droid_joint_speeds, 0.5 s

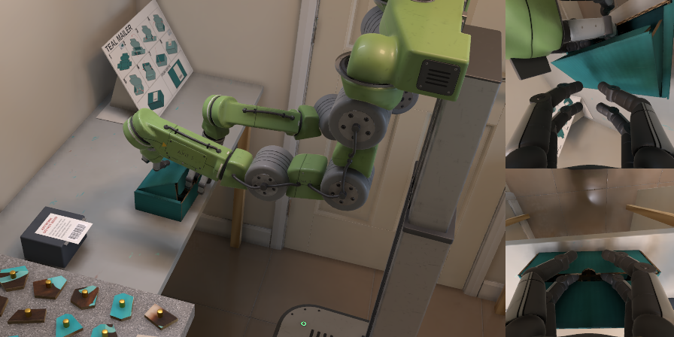R joints -30 -18 69 52 31 -113 -24, 488 5 62, 21 0 -98, 0 100 0, 35, tips 19 -26 146, 18 26 146, -18 25 147, -18 -26 147. L joints 0 0 66 37 80 -115 -65, 577 28 153, 9 -67 -74, 37 71 -59, 21, tips 19 19 147, 18 -18 146, -18 -18 146, -18 19 146. Torso joints 724. Base. Camera 17 1251 1135, 20 -77 -61, -95 -31 7

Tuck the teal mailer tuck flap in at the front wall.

[-0.05, -0.13, -0.03, 0.18, -0.19, 0.18, -0.04, 0.72, 0.000, 0.000, 0.000, 0.000, 0.000, 0.000, 0.000, 0.002, 0.000, 0.000, -0.002, 0.000, 0.00, -0.18, 0.03, 0.11, -0.03, 0.05, -0.04, 0.82, 0.000, 0.000, 0.000, 0.000, 0.000, 0.000, 0.000, 0.000, 0.000, 0.000, 0.000, 0.000, 0.000, 0.000, 0.000, 0.000]
